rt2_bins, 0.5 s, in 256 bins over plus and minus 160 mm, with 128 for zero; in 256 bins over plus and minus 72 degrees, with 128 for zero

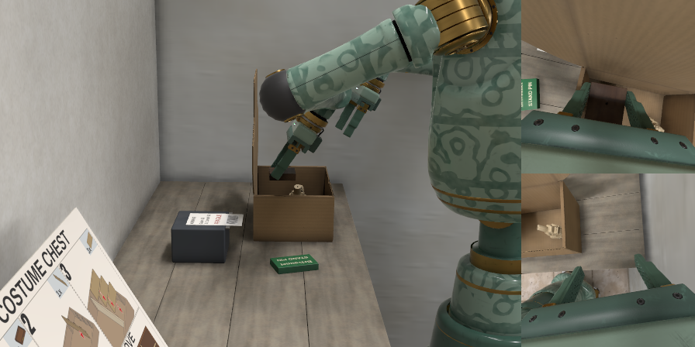R 511 -219 961, 35 33 -88, 69 -73 0, 85. L 469 145 930, 44 33 -84, 59 -81 -1, 58. Base. Camera -455 1445 1345, 58 -77 -26, -80 -60 0

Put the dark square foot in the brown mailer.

0 128 128 128 128 128 128 58 140 117 116 127 130 126 144 128 128 128
